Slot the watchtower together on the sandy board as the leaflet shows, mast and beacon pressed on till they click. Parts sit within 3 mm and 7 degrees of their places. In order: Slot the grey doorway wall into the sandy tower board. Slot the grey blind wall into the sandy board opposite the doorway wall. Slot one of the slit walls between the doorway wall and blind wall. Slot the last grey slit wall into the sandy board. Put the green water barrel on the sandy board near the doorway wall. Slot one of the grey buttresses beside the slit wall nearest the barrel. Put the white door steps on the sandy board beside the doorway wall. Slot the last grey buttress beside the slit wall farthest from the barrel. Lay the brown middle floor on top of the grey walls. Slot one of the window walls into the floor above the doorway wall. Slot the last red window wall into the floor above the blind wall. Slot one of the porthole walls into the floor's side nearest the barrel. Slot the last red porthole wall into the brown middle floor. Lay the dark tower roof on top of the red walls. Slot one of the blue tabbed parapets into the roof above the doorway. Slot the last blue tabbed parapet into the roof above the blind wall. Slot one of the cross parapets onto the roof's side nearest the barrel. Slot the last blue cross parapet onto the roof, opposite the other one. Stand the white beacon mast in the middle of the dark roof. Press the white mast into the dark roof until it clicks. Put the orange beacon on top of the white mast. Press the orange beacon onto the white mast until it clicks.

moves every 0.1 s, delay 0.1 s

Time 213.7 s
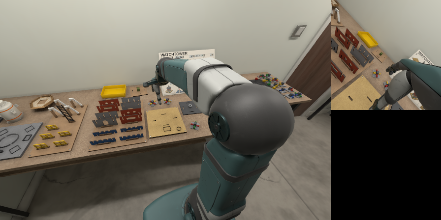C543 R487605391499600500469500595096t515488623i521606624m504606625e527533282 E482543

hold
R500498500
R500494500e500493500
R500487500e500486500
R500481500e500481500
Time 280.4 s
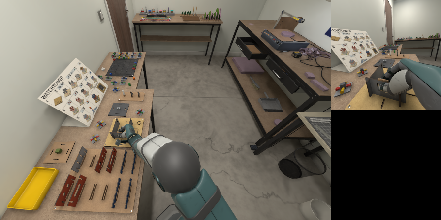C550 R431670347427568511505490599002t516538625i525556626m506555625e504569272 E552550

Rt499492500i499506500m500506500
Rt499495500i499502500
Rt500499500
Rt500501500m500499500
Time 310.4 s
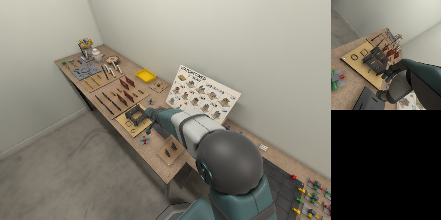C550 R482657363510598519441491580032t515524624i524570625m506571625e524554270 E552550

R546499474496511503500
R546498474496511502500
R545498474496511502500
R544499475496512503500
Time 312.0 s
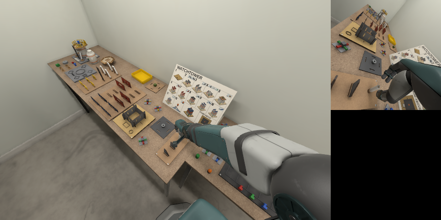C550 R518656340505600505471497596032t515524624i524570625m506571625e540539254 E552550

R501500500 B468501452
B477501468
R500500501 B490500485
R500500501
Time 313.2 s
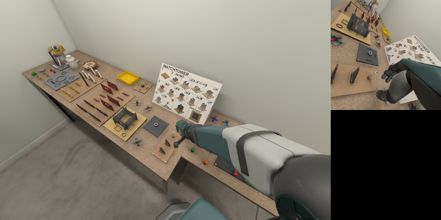C550 R522658338504600504475497597032t515524624i524570625m506571625e541539253 E552550

R535513480498511502500
R537515479498512503500
R533516481498511502500
R523516487498508501500
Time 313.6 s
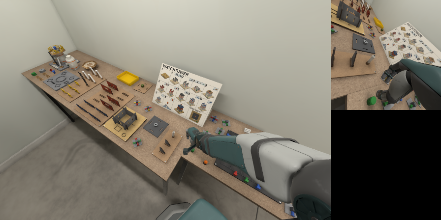C550 R536664329501600501492499600032t515524624i524570625m506571625e546538252 E552550

R512514494499504501500
R506508498
hold
R501500500
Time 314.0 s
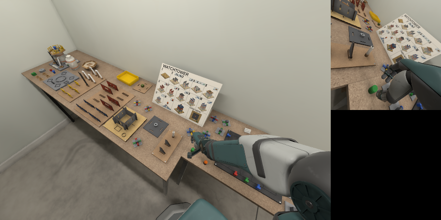C550 R539668328500600500495500600032t515524624i524570625m506571625e546539254 E552550

hold
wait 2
R501500500500500500500
hold
R500500500
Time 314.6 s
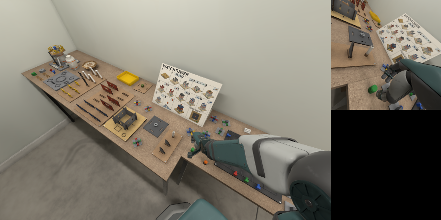C550 R539668328500600500495500600032t515524624i524570625m506571625e547539254 E552550

R499500499
R498506498
R497513497500499500500
R496517497
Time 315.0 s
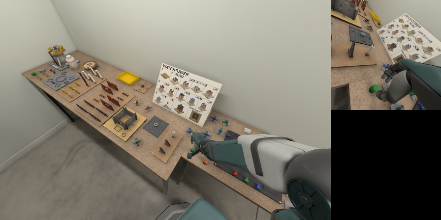C550 R539671327500600500495500600032t515524624i524570625m506571625e546541257 E552550

R496517497500499500500
R498516498
R500513499
R500508500
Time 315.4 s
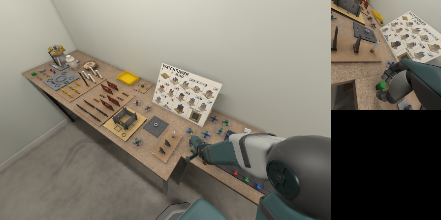C550 R538677327500600500494500600032t515524624i524570625m506571625e546543261 E552550

hold
hold
Rt500504500i500496500m500495500
hold
Ri500496500m500495500
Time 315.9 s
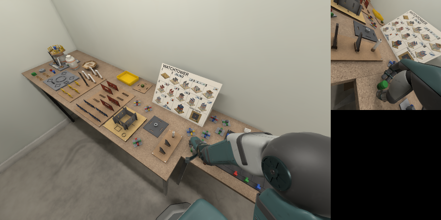C550 R538678327500600500494500600031t515524624i524570625m506570625e545545263 E552550

Rt500503500i500496500m500495500
Rt500503500i500496500m500495500
Ri500496500m500495500
Rt500503500i500496500m500495500
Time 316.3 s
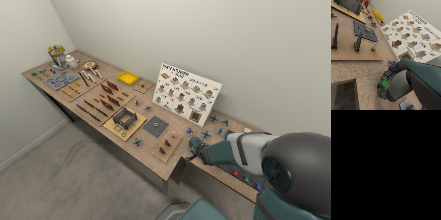C550 R538678327500600500494500600019t515529624i524564625m506562626e545545263 E552550

Rt500503500i500496500m500495500
Rt500501500i500495500m500499499
Rt500499500i500495500m500500499
Rt500501500i500499500m500498499
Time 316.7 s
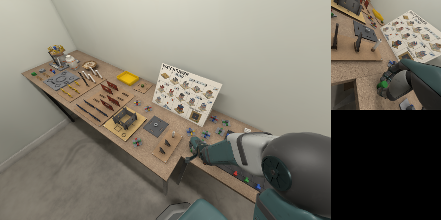C550 R538678327500600500494500600015t515530624i524560625m506559626e545545263 E552550

Rt501507499i499499499m500495499
Rt501513497i499497498m500493498
hold
Rt501512497i499495499
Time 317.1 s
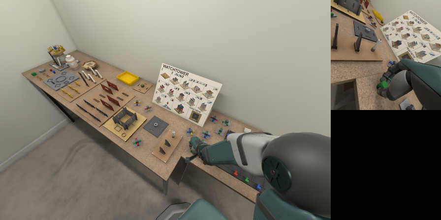C550 R538678327500600500494500600013t515531624i524559625m506558625e545545263 E552550

hold
Rm500493497
Ri499494498
Rt500512496
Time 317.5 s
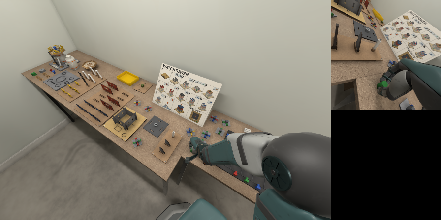C550 R538678327500600500494500600012t516531624i524559626m507558625e545545263 E552550

R500499499t500513496
R500491499
R500480500
R499471501t501514496m499492497
